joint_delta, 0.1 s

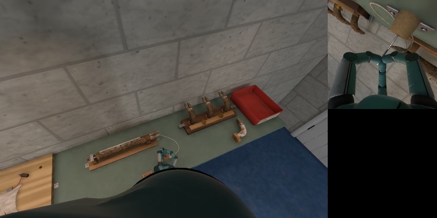R joints -62 -21 84 -84 -86 20, 380 100 91, 96 23 -16, -23 97 0, 2, tips 0 -11 136, 8 4 136, -7 4 136. Torso joints 794. Base. Head 17 54. Camera 100 22 860, 56 17 -81, 30 -96 0

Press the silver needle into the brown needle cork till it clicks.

R497502497502497502498t500503499i496498497m504498497 B500500500
